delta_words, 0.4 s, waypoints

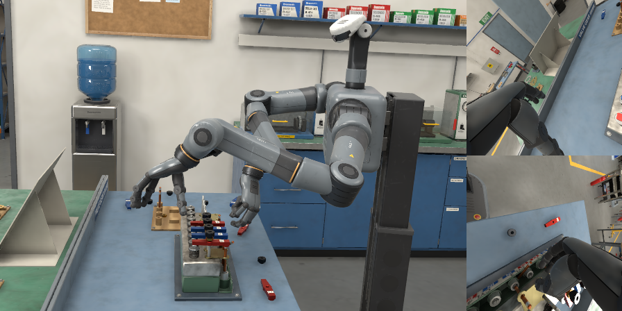R 37 574 1603, -56 80 23, 31 46 -83, 20, tips 17 29 123, 25 65 124, 6 65 124, -13 40 66. L -154 450 1316, -7 99 -16, 92 1 -38, 96, tips 17 13 122, 29 -106 123, 6 -107 125, -18 -107 121. Base. Camera 719, 1 23 97, 100 -5 0

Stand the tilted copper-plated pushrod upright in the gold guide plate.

R right 17 down 13 near 20 tipaway 6 cw 6 tipleft 15t500500500i500500500m500500500r500500500 B500500500
